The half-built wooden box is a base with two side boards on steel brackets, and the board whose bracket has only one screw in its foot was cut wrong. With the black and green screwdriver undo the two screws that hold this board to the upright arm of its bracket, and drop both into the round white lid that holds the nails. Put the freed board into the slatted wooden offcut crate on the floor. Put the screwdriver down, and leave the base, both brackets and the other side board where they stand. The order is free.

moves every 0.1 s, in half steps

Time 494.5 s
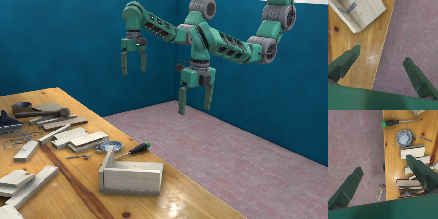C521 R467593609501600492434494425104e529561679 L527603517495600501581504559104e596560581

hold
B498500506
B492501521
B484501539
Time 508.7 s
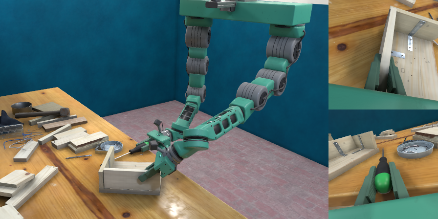C521 R472669571425506434434499575027e547645701 L479659496424564504505500600014e589603564

R502480501
R505454504
R515426511
R522414514496498500500
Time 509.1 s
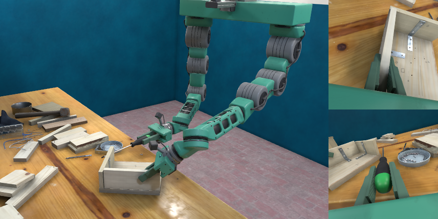C521 R474658573425506434434500575027e548645704 L479659496424564504505500600014e589603564

R519414497487492499500
R509424475478484499500
R501440459475478497500
R497456453476474496500
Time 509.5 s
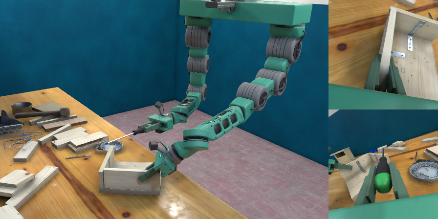C521 R476644567434498425426512566027e548645705 L479659496424564504505500600014e589604564

R497468453476472494500
R500476456480472491500
R500484465487476490500
R501492472493480490500
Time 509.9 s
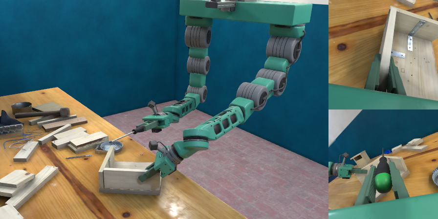C521 R475640559448492415416524549027e547645699 L479659496424564504505500600014e589603564

R504496477495482491500
R502496481494484493500
R499498487496488494500
R500498491499490493500
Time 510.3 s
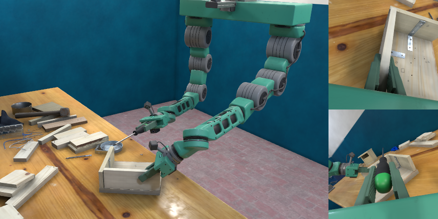C521 R476640555457492410413530540027e546642697 L479659496424564504505500600014e589603564

R499494493499490493500
R500490491498492495500
R498492490498492495500
R500498491499490493500
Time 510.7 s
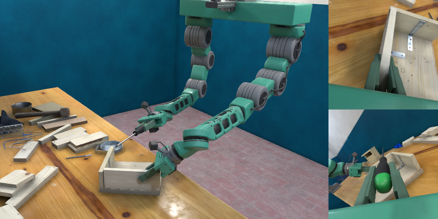C521 R476639553462494408412534534027e546636695 L479659496424564504505500600014e589603564

R500502489500486489500
R503508484502478481500
R500516485506476476500
R500520491511476476500
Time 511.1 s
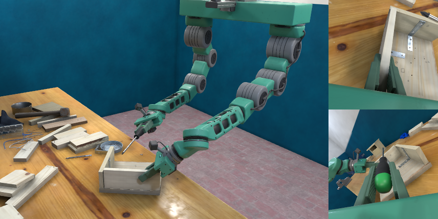C521 R476641551476501403414545522027e543628691 L479659496424564504505500600014e589603564

R499524497514478473500
R497528503515480472500
R493532506517484472500
R492536507520486474500
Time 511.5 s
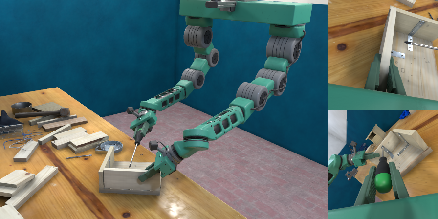C521 R475648551491516402421559517027e540621687 L479659496424564504505500600014e589603564

R492536494515490481500
R494534475509496489500
R499524473
R499508487
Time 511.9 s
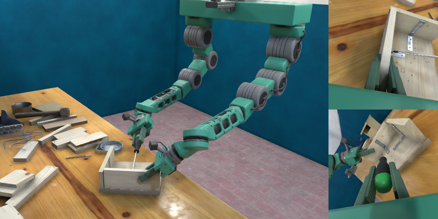C521 R475653547495522403425563518027e535619682 L479659496424564504505500600014e589604564

hold
hold
hold
hold
R498498495499502488500
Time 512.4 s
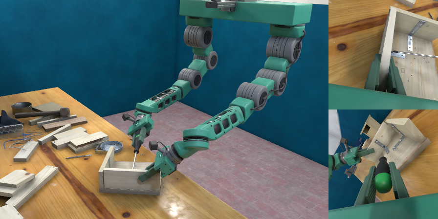C521 R474653547495522403425564518027e535619681 L479659496424564504505500600014e589603564

R496496489499504478500
R495496487499506473500
R499498488498506475500
R500502491498506475500
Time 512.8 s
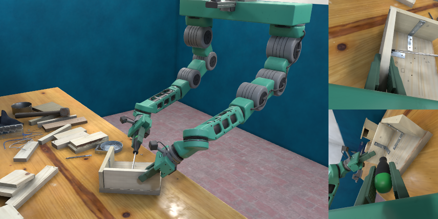C521 R474653545496523403439577521027e534618679 L479659496424564504505500600014e589603564

R499500493498504479500
R499498493499502487500
R501498494
R501500494 L499500502500502500500
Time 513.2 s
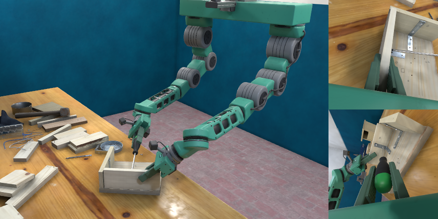C521 R474653544496523403446581521027e533617678 L479659496424564504505500600014e589603564

R500502491
hold
hold
hold
R500500489 L500500509500506500500
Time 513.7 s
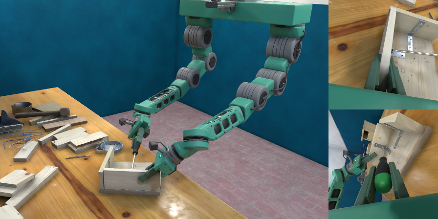C521 R474653544496523403446582521027e533617678 L479659496424564504505500600014e588603564

R502500486 L499500513500508500500
R500500480 L498500519502510501500
R501500478499500508500 L498500523502514501500
R499500478503490547500 L497500525
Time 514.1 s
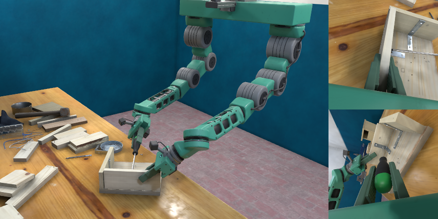C521 R474653543497523403445581521027e532617677 L479659495424564504506501600014e589603564

R501500478506482590500
R501500478507476611500
R503502479507476617500
R503500479508474620500
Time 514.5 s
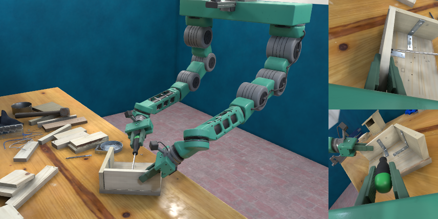C521 R474653543496523403403524509027e533622678 L479659495424564504506501600014e589603564

R503502479509474618500
R502504481509474618500
R502504481509474618500
R502506481509476618500
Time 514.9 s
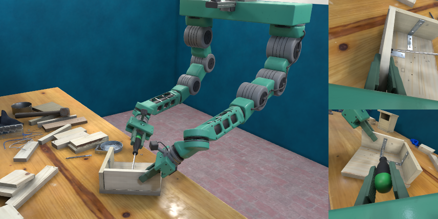C521 R474652543496523403417445491027e534627679 L479659495424564504506501600014e589603564

R500506480509476618500
R500506480509474618500
R497504481509476616500
R497504481509476616500
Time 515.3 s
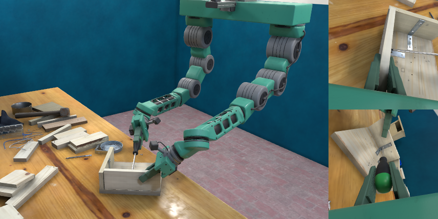C521 R474653543495523403488403478027e535632680 L479659495424564504506501600014e589603564

R497506481508478609500
R497504481507486573500
R498504479503496532500
hold
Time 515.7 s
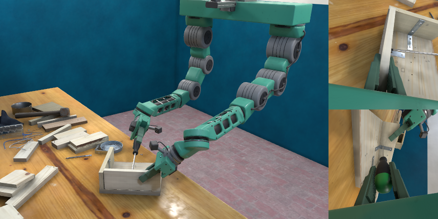C521 R474653543495522403540411478027e535634680 L479659495424564504506501600014e589603564

hold
hold
R498504484503492547500 L495500526502512501500
R499504487507482593500 L494500524502510501500
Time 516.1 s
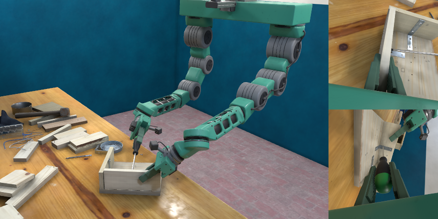C521 R474653543495522403551416479027e535635680 L479659495424564504506501600014e589603564

R498504490510476614500 L494502519504508502500
R497504492511476617500 L495502515504506500500
R496504494509474618500
R498504495509474618500 L498500514502506501500
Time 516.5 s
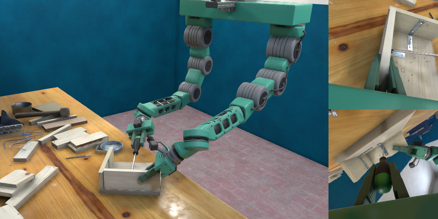C521 R474653544495521402598481491027e535638681 L479659495423564504505501600014e589603564

R499500493510474619500
R499500493509476618500
R499502493509474618500
R497500492509474618500
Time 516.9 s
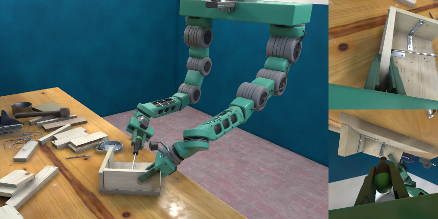C521 R474653544495521402579560509027e535640680 L479659496423564503505501600014e589604564

R497500492509474618500
R499500493508474615500
R500500491509474618500
R500498491507476611500
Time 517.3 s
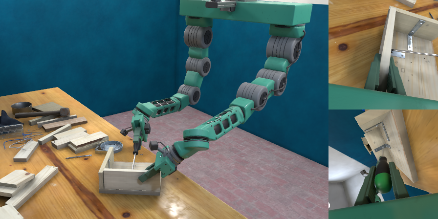C521 R474653544496522403507597522027e534641680 L479659496423564503505501600014e589604564

R501500492505484572500
hold
hold
hold
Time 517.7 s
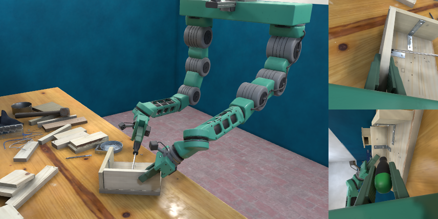C521 R474653544496523403475594523027e535641680 L479659496423564503505501600014e589604564

R500500496 L499500508502504501500
R500500500499502493500 L498500504502502501500
R502500501496510455500
R502500501493520413500
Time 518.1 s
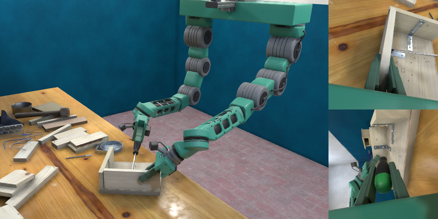C521 R474653544496522403488597523027e535641680 L479659496423564504505500600014e589604564

R500498500492524391500
R499498502491526388500
R499498502490526386500
R500500500490526386500
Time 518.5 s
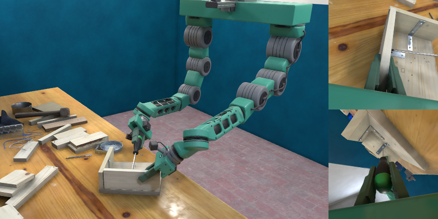C521 R474653544495522403564575514027e535640681 L479659496423564504505500600014e589603564

R500498500491526384500
R500498500490526386500
R500498500490528386500
R500498500490528386500
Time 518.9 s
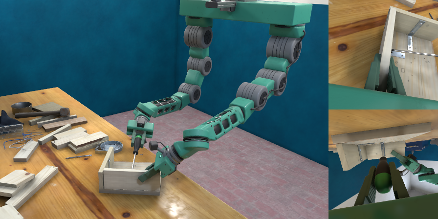C521 R474653544495522403600503495027e535639681 L479659496423564504505500600014e589603564

R498498499490526386500
R498500499490526386500
R498498499490528386500
R500498500492528387500
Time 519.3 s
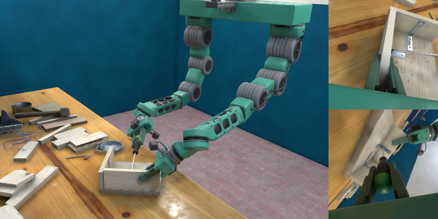C521 R474653544495522403567429480027e535637681 L479659496423564504505500600014e588603564

R498500499490528386500
R498500499491526384500
R498500499491526384500
R500500500492526387500
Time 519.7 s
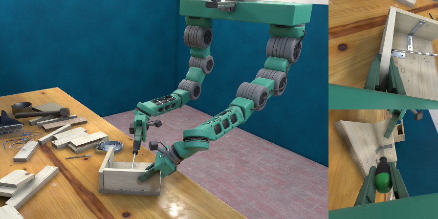C521 R474653544495523403488403478027e535634681 L479659496423564504505500600014e589603564

R500500500492528385500
R500500500492526385500
R500500500492526385500
R500500500491526384500
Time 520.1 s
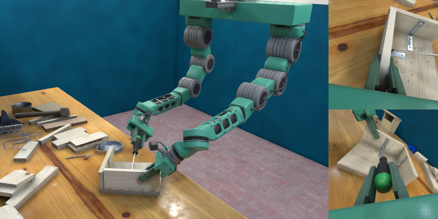C521 R474653544495523403418444491027e535630680 L479659496423564504505500600014e589603564

R500500500491526384500
R500500500492526387500
R500498500492524387500
R500500500492526387500
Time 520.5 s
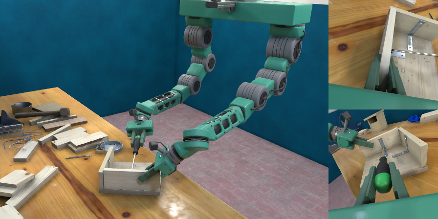C521 R474653544495523403403523510027e534626680 L479659496423564504505500600014e589603564

R500500500491526384500
R500498500493524394500
R501498498495514432500
R501500498497506472500 L500500504
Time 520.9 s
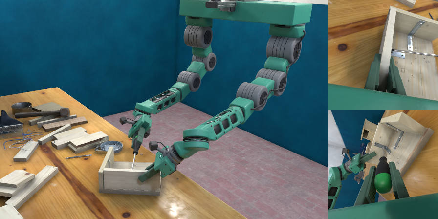C521 R474653544496523403444580521027e534622679 L479659496423564504505500600014e589603564

R501500494 L499500508500504500500
R500498491499498508500 L500500511
R500498489503488547500 L499500513502506501500
R500498489506478590500
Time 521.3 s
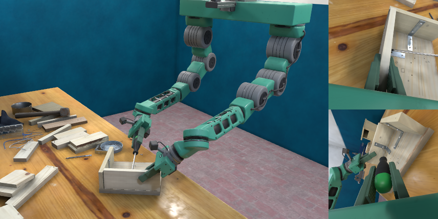C521 R474653544496523403436574520027e534623679 L479659496423564504505500600014e589604564

R500500489507474613500
R500500489507474617500
R500500489508472620500
R500500489508472620500
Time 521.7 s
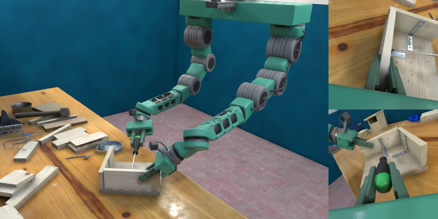C521 R474653544496523403400504505027e534627680 L479659496423564504505500600014e589604564

R500500489508474620500
R500500489507474617500
R500500489509474618500
R500500489509474618500
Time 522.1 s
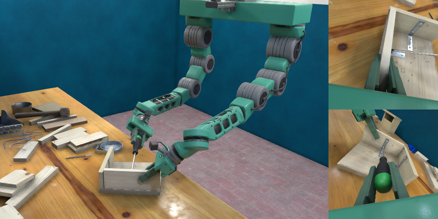C521 R474653544495523403431429487027e535632680 L479659496423564504505500600014e589604564

R500500489509474618500e498498495 Le498500499
R498502490509474618500
R498502490509474618500
R498502490509474618500
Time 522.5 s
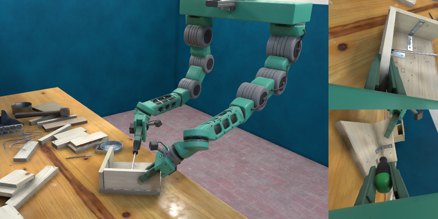C521 R474653544495523403509403477027e535633681 L479659496423564504505500600014e589604564

R498500490509474618500
R498500490508474620500
R498500490508474620500
R500500489508476620500
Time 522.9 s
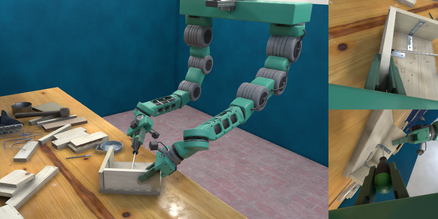C521 R474653544495522403581443483027e535636681 L479659496423564504505500600014e589604564

R499500488508474620500
R498500490507474617500
R498500490507474617500 L497500512
R500500489508474620500
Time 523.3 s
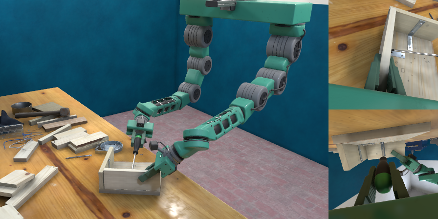C521 R474653544495522402597523500027e535638681 L479659496423564504505500600014e589604564

R499498488509474618500
R499498488508474620500
R499500488506474619500
R500500489507474617500
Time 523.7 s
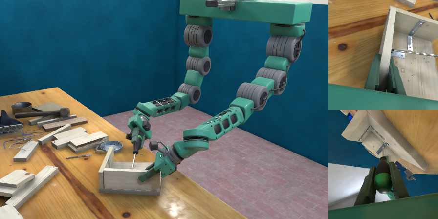C521 R474653544496522403547586517027e535640681 L479659496423564504505500600014e589604564

R499498488509474618500
R500498489507474611500
R500500489503484571500
R500500489501492531500
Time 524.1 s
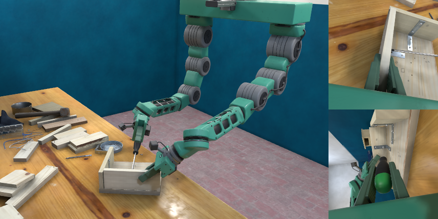C521 R474653544496522403478595523027e535641681 L479659496423564504505500600014e589604564

hold
hold
hold
R500500496 L498500505500504500500
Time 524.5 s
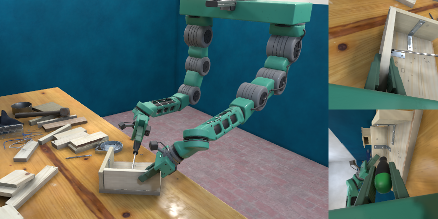C521 R474653544496523403475594523027e535641680 L479659496423564504505500600014e589604564

R500500500498502495500 L499500502500502500500
R502500501495510456500
R502498501493520413500
R500498500492524391500
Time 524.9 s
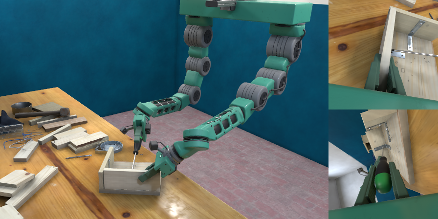C521 R474653544495522403517596521027e535641681 L479659496423564504505500600014e589604564

R500498500490526386500
R500498500490526386500
R500498500491526384500
R500498500490526386500
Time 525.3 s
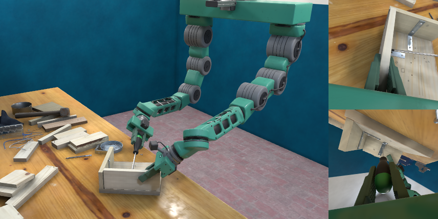C521 R474653544495522403585552508027e535639681 L479659496423564504505500600014e589604564

R499500502490526386500
R500498500490528386500
R500498500490526386500
R500498500491528384500
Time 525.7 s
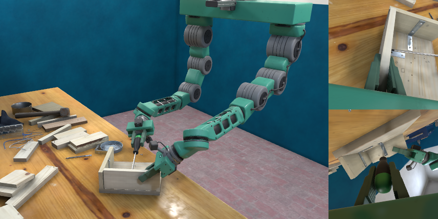C521 R474653544495522403595472488027e535638681 L479659496423564504505500600014e589604564

R497498501490528386500
R498498499490526386500
R497500501491528384500
R498498499492528387500
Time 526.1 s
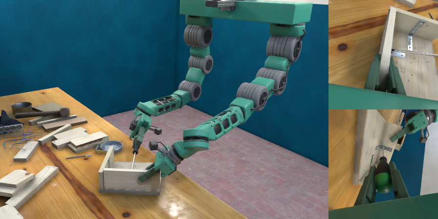C521 R474653544494523403540411477027e535636681 L479659496423564504505500600014e589604564

R500498500490528386500
R500500500490528386500
R498500499490526386500
R497500501491526384500
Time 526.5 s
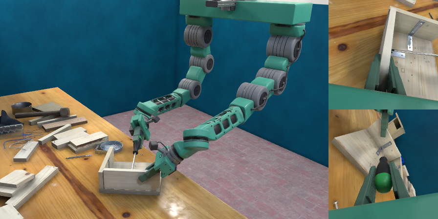C521 R474653544495523403457411482027e535633681 L479659496423564504505500600014e589604564

R497500501492526387500
R500500500492526387500
R500500500492528385500
R500500500492528385500
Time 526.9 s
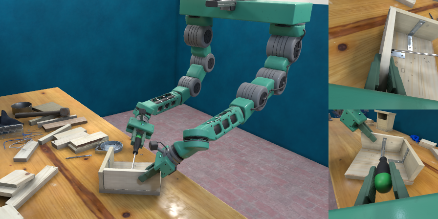C521 R474653544495523403404472498027e535629681 L479659496423564504505500600014e589604564

R500500500492526387500
R500500500491526384500
R500498500492526387500
R500498500492526387500
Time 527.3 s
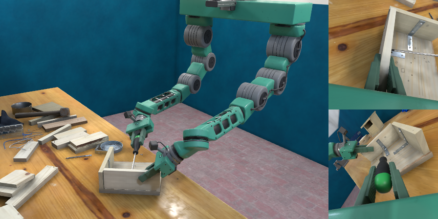C521 R474653544495523403416552516027e534625680 L479659496423564504505500600014e589604564

R500500500491524393500
R500500500493516431500
hold
R500498496 L499500506500504500500
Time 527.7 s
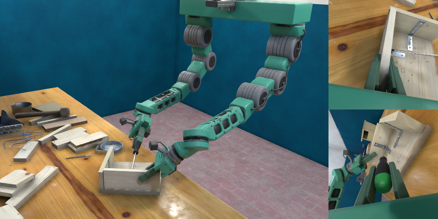C521 R474653544495523403446581522027e534622680 L479659496423564504505500600014e589604564

R500498491499498508500 L498500510
R500498491502488545500 L498500510502506501500
R500498491506480588500
R500500491507474613500
